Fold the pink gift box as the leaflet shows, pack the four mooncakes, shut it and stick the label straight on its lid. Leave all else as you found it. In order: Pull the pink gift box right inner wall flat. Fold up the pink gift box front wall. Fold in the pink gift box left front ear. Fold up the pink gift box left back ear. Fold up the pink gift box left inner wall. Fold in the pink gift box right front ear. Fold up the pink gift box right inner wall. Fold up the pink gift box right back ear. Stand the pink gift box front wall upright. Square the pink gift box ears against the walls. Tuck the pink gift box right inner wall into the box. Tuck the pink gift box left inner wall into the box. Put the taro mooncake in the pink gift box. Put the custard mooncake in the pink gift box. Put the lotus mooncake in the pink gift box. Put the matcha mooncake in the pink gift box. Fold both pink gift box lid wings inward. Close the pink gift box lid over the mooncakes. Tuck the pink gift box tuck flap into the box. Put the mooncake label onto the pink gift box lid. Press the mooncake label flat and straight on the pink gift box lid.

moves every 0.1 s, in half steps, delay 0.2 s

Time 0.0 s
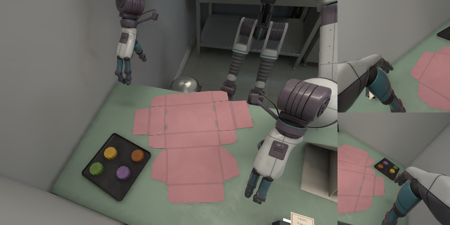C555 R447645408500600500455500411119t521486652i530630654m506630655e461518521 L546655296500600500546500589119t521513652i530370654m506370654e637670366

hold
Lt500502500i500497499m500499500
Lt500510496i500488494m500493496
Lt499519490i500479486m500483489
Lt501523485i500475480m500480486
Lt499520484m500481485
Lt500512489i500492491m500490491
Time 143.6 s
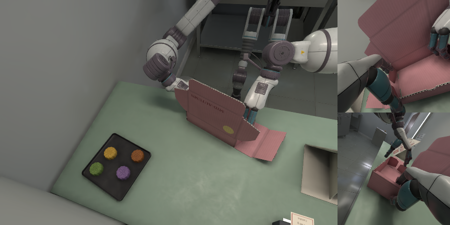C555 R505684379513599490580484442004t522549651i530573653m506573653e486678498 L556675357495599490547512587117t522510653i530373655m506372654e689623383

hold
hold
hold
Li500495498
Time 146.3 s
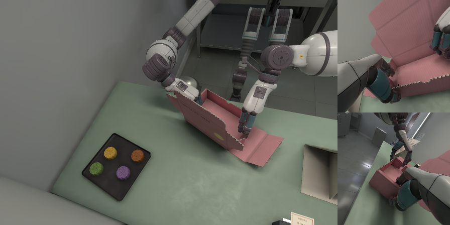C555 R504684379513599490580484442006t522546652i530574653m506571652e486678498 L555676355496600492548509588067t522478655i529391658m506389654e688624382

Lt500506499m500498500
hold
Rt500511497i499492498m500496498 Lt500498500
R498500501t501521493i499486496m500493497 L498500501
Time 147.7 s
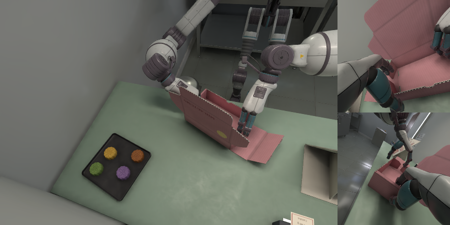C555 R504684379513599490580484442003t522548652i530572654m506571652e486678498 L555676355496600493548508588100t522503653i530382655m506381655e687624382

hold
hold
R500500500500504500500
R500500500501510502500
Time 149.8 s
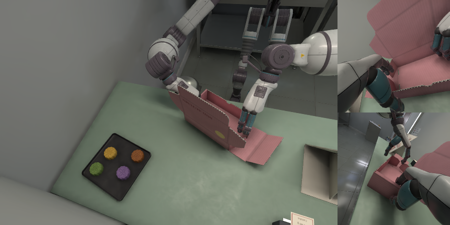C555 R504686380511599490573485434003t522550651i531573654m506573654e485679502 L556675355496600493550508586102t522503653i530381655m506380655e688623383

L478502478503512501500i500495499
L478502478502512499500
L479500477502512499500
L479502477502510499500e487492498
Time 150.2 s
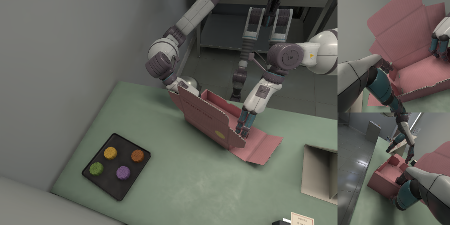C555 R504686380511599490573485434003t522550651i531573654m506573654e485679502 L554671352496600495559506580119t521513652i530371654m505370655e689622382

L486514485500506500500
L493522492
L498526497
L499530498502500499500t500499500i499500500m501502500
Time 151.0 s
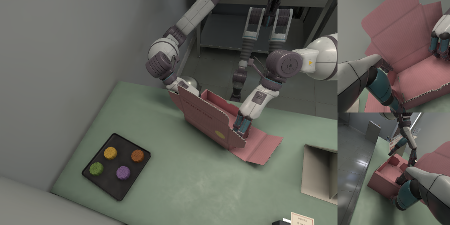C555 R504686380510599490573485434003t521550651i531573654m506573654e485679502 L551673348495600493565508576119t521512652i530373654m505369653e687623382

Lt500488503
Lt500491502i500503500m501507502
L497526495t500495501i500500499m501506502
Lt500497500i500498499m501505502
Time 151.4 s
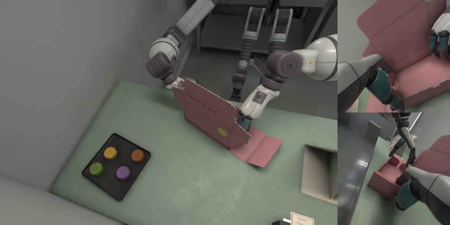C555 R504686380510599490573485433003t521550651i531573654m506573654e485679502 L552674349494600492564510576105t521504654i530384656m505374653e688624383

Lt500499500i500496499m501504502
Lt499500500i500496500
Li500497500
Lt500501500m500502502
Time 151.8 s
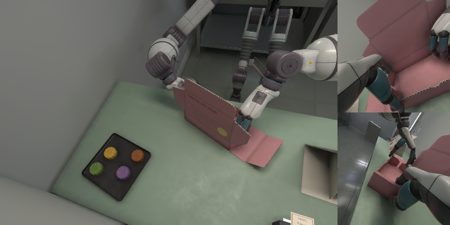C555 R504686380510599490573485433003t521550651i531573654m506573654e485679502 L552674349494600492565510576106t522505654i530383655m505374653e688624383

hold
R497532499 Li500499500
R498534501
R497538502
R496540500 Lt500501500i500497500m501500502
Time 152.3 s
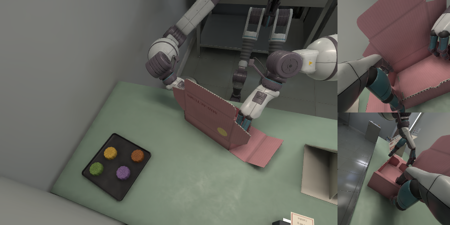C555 R504686380511599489573485434003t521550651i531573654m506573654e485680502 L552674349494600492565510576110t521507654i530379655m505375653e688624383

R499542498 Li500500499m501502501
R503542493 Li500498499m501501501
R501542497 Lt500501499i500497499m500501501
R497538499 Lm501501503
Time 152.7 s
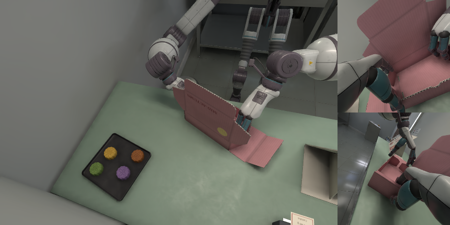C555 R504686380511599489573485433003t521551650i531574654m506574654e486680502 L552674349494600492565510576111t521508654i530378655m505374653e688624383

Lt500501500i500499500
Lt500501500
hold
hold
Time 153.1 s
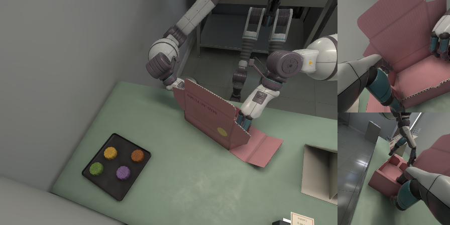C555 R504687380511599489573485434003t521551650i531574654m506574654e486680502 L552674349494600492564510576115t521510653i530374654m506374654e688624383

R499524498
R499514498t502516494i498486495m500492497
R499504498t501506498i499495498m500497499
R497498499t501500500i501500500m501500500
R496498498t501500500i501500500m500501500 Lm501499502
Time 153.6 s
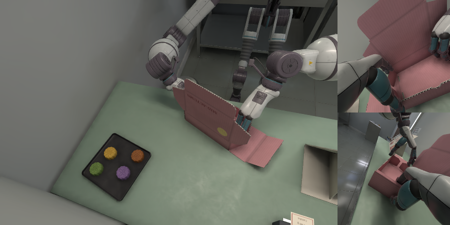C555 R505687380510599490573486434003t521550651i530574654m506574654e486680502 L551674348494599492564510576114t521509653i530374654m506375654e688624383

Rt500499500i501500500
Ri500500499m500500499 Lm501498502
Rt500497499i500502499m500502499
Rt500496499i500503499m500504499
R498504497t500497500i500503500m500504500
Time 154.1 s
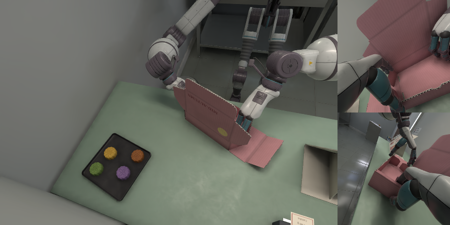C555 R504686380510599491574486434008t521549651i531577655m506576655e485679502 L552674348494599492564510576114t521510653i530374654m506375654e688624383

Ri500502500 Lm501498502
Rm501500500
Rm500499500
Lm501497501
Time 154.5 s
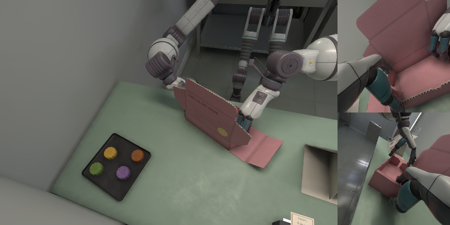C555 R504686380510599491574486434016t521545650i531581654m506581654e485679502 L552674348494599492564510576115t521510653i530374654m506375655e688624383

R495506496i500499500
R494510494m500499500
R493510492i500498500
R496508493m500498500
Lt501499500
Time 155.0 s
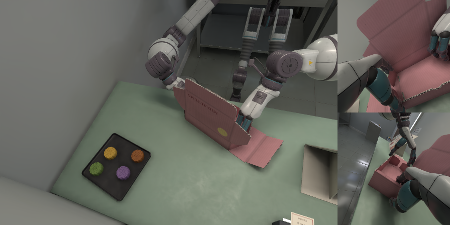C555 R504686380510599491574486434016t521545651i531581654m506580654e485679502 L552674348494599492564510576115t521510653i530374654m506375655e688624383

Ri499498500 Lm502497501
Rm500499499
R500498496
R502486496t500496502i499499500 Lt499499500
R502482496m500501501 Lm501498501
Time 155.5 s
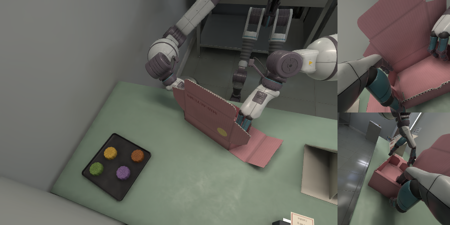C555 R504686380510599491574486434014t521545651i531580655m506579654e485679501 L552674348494599492564510576115t522510653i530374654m506374655e688624383

Rt500498502i499500500m500501501 Lt499498500
Rt500501501 Lm500500501
Rt500503501 Lt500498500
Rt500504500 Lt500496501m500501502
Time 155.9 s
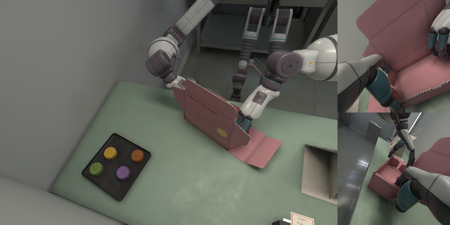C555 R505683380510599491574486434018t521541653i530580655m506580655e485678500 L552674348494599492564510576115t521509652i530374655m506372654e688624383

Rt500505500 Lt500495501
Rt500505500 Lm501502502
Rt501503499i500496499m500498499
Rt502513495i500489497m500494498
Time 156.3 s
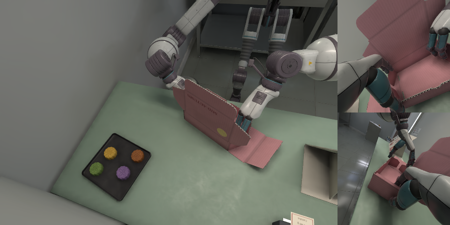C555 R505683380510599491574486434015t521544653i529580655m506580655e485678500 L551674348494599492564510576114t521508653i530374655m506373654e688624383

Rt503523490i500483494m500491496 L498504497500500500500t501498501m501503502
Rt503526489i500483494m500492497
hold
Lm500503500
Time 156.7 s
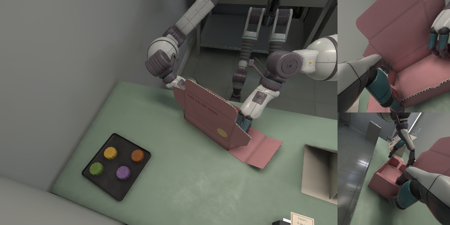C555 R504683380510599491573486434005t522550652i530574653m506575653e485678501 L551674348493599490564512576112t521506653i530374655m506373655e689624383

hold
Lm500504500
L500510500505500497500
R502500499 L501524502512500493500m500504500
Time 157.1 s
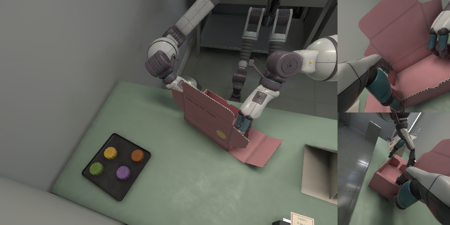C555 R505684380510599491573486434004t522550652i530574653m506574653e485678500 L551674348493599490564512576112t521506653i530374655m506373655e689624383

R503500498 L502532503515500491500m500504500
L500534504
R500508496 L500534500510500494500t500502500m501505502
R500512496 L500532500t500504500m502507503
